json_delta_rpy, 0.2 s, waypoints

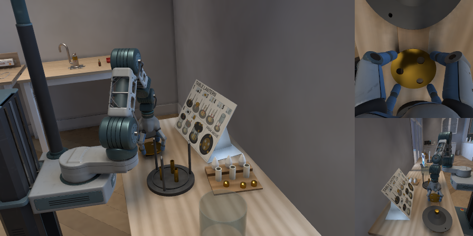R 335 304 43, 0 0 -100, 81 -59 0, 112, tips 0 -66 158, 64 0 157, 0 65 157, -65 0 157. Base. Camera 307 -974 785, 12 90 -43, 99 -15 -5

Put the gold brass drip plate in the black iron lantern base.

{"arm": {"grip": 0.66, "thumb": {"thumb_x": 0.0, "thumb_y": -0.4, "thumb_z": 0.0}, "index": {"index_x": -7.0, "index_y": 0.0, "index_z": 0.0}, "middle": {"middle_x": 0.0, "middle_y": -7.3, "middle_z": 0.0}, "ring": {"ring_x": 7.1, "ring_y": 0.0, "ring_z": 0.0}}, "base": {"forward": -0.1, "left": 0.0, "turn_left": 0.0}}
